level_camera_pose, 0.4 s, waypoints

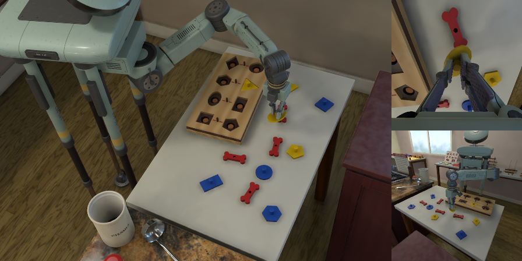R 151 1418 1212, 2 100 0, 86 -1 -51, 13. Base. Camera 1501, -8 78 63, 99 10 0
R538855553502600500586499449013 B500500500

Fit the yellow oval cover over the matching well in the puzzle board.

R505848570500600500599500486008
